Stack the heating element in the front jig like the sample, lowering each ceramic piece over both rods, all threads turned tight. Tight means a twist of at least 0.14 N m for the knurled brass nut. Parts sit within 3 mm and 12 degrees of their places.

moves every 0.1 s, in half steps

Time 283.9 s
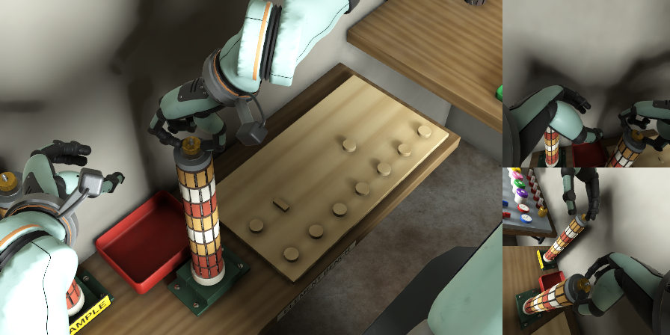C552 R478655380501600501401501516014t513520591i516556592m505538553e556595423 L455641362551557564578500437040t513487604i518435605m504434605e462667264

R500498498498408500500t500499500i499503500m500499502
R500498498498406502500t501501500m500499505
R500496500498406502500m500499506
R500496500500408500500m500499506
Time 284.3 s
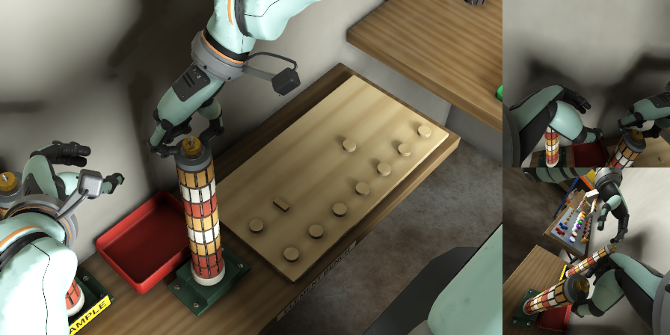C552 R477655379501600500410501456016t513519591i515559592m505537556e560607428 L455641361551557564578500437040t513487604i518435605m504434605e462667264

R502498498500408500500m500500505
R502498496500406502500
R502498496500406500500
R502498496500406500500
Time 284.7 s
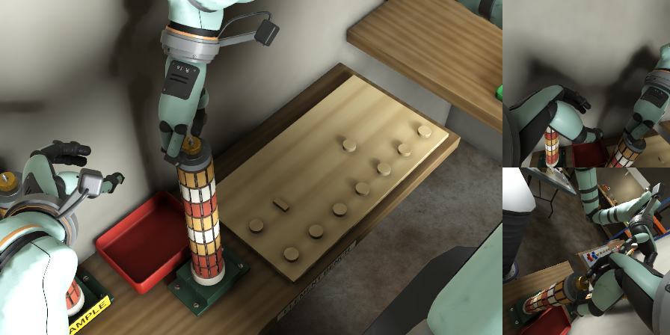C552 R477655379500600500470500405015t513520591i515559592m505536562e551617422 L455641361551557564578500437040t513487604i518435605m504434605e462667264

R502496496500428500500
R504496499500466500500t501500500
hold
hold
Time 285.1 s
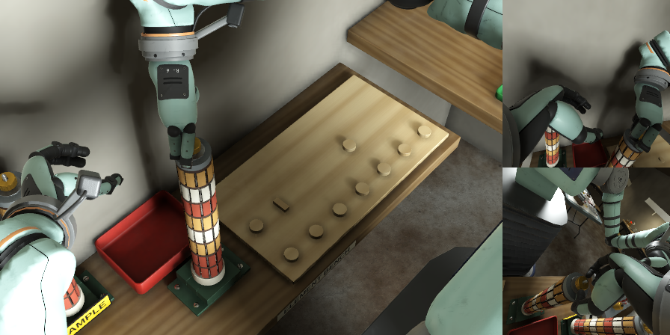C552 R477655379500600499503499400016t514520591i515559592m505536562e544618416 L455641361551557564578500437040t513487604i518435605m504434605e462667264

hold
hold
R502498498
hold
